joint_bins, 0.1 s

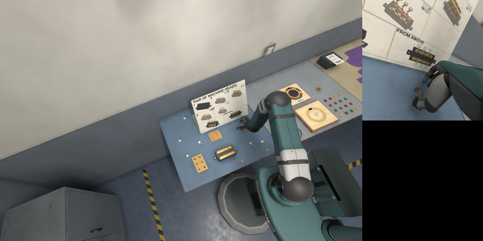R joints 96 68 108 -34 12, 31 -504 15, 12 -3 -99, -26 -97 0, 13, tips 18 27 106, 17 67 108, 6 44 74. Torso joints 878. Base. Camera 409 46 1205, 6 -50 -87, -98 12 -13

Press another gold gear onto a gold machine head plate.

128 130 127 127 128 34 128 128 128 128 128 128 128 128 128 128 128 128 128
